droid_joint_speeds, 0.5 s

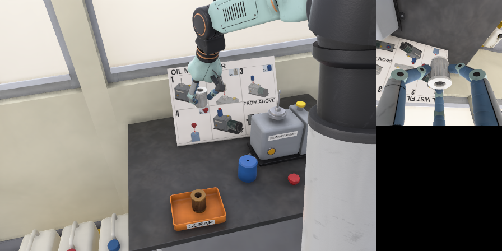R joints -13 15 84 -5 49 -52, 573 125 1010, 35 6 -94, 35 92 19, 38, tips 0 -27 146, 25 14 146, -22 13 146. Torso joints 164. Base. Camera -129 333 1408, 80 -18 -57, -28 -96 -8

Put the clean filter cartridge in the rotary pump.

[0.40, -0.22, 0.08, 0.13, 0.15, -0.15, 0.83, 0.000, 0.000, 0.000, 0.000, 0.000, 0.000, 0.000, 0.000, 0.000, 0.000, 0.000, 0.000, 0.000]
